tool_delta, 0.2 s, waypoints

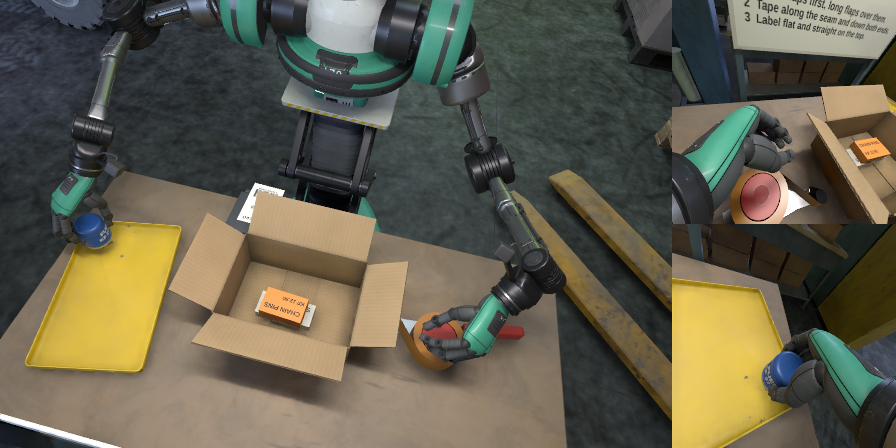R -460 798 495, 12 98 -13, -69 -1 -72, 49, tips 16 15 124, 21 78 125, 4 80 125, -13 72 121, -27 74 109. L 229 723 262, -69 70 17, 24 0 97, 8, tips 15 -35 125, 21 -58 126, 4 -58 125, -12 -59 122, -28 -61 109. Base. Camera 875, 7 83 56, 100 -8 0

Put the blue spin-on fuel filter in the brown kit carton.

R533498465503502497485t501522496i499487498m501491498r500498500l500500500 L500500500500500500499t500500499i500501500m500500500r500500500l500500500 B500500500
